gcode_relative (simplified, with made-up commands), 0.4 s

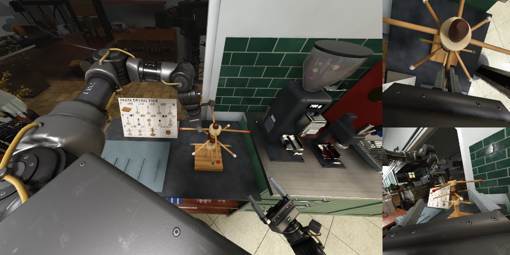R 373 -130 1092, 48 84 24, 87 -50 0, 110. L 519 201 1113, 11 -23 -97, -89 -45 0, 9. Base. Camera 119 37 1610, 58 31 -75, 47 -88 0

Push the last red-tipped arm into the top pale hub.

T2 G91 G1 X0.0 Y0.6 Z0.0 A0.0 B0.0 C0.0 S26.8
